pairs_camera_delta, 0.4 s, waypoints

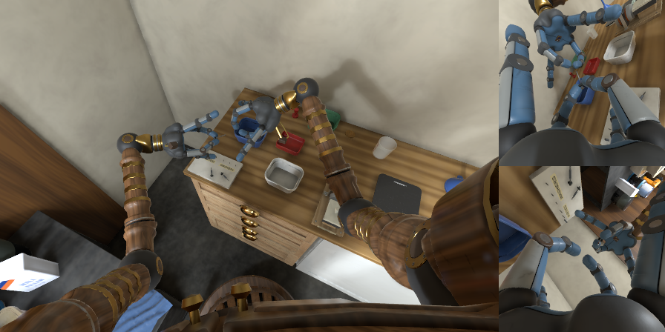R -45 -134 911, -80 37 47, -60 -49 -64, 12, tips 0 -16 163, 143 0 160, 0 15 163, -146 0 157. L -130 -101 898, 96 -11 27, 23 83 -50, 6, tips 0 13 178, 126 0 173, 0 -13 178, -115 0 177. Base. Head -13 58. Camera 910, 0 -52 -85

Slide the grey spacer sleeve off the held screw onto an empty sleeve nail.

R: position x=+20 y=-6 z=-34 rotation rx=+4.2 ry=-18.9 rz=-2.3 grip=+1 index index_x=+4 index_y=+0 index_z=-3 middle middle_x=+0 middle_y=+0 middle_z=+0 ring ring_x=+1 ring_y=+0 ring_z=+1 | L: position x=+6 y=+0 z=+0 rotation rx=+0.2 ry=+0.2 rz=+0.0 grip=-6 thumb thumb_x=+0 thumb_y=-13 thumb_z=-7 index index_x=+3 index_y=+0 index_z=-2 middle middle_x=+0 middle_y=+17 middle_z=-10 ring ring_x=+0 ring_y=+0 ring_z=+0 | base forward=+0 left=+0 turn_left=+0.0 | head pan=+0.1 tilt=+0.0
